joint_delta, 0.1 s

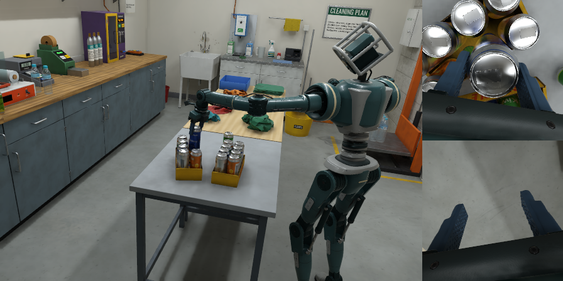R joints 94 57 -99 113 -90 85 -73, 417 -243 1033, 0 0 -100, 78 62 0, 68. L joints 71 84 -74 61 -90 75 0, 411 688 1027, 19 8 -98, 40 -92 0, 57. Torso joints 485. Base. Camera -1067 1372 1659, 82 -43 -39, -44 -90 7

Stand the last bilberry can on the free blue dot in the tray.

R498501499500498498500500 L500492435489531442496490 T502 B500500500
